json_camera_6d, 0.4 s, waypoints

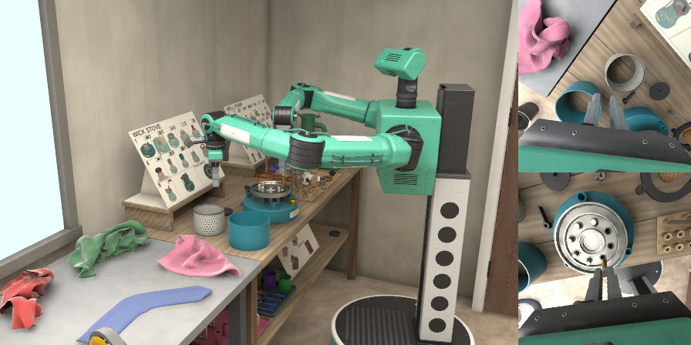R 91 -9 2060, 1 95 30, 45 -27 85, 9. L -148 33 1863, -1 95 30, -9 -30 95, 17. Base. Camera 1570, 0 -95 -30
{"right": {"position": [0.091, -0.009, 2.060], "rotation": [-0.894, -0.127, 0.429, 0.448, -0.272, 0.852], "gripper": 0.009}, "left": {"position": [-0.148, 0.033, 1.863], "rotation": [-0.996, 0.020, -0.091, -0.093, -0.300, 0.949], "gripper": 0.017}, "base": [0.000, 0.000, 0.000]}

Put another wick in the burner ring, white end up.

{"right": {"position": [0.088, -0.001, 2.059], "rotation": [-0.894, -0.130, 0.429, 0.448, -0.267, 0.853], "gripper": 0.000}, "left": {"position": [-0.148, 0.032, 1.864], "rotation": [-0.996, 0.019, -0.091, -0.092, -0.298, 0.950], "gripper": 0.017}, "base": [0.000, 0.000, 0.000]}
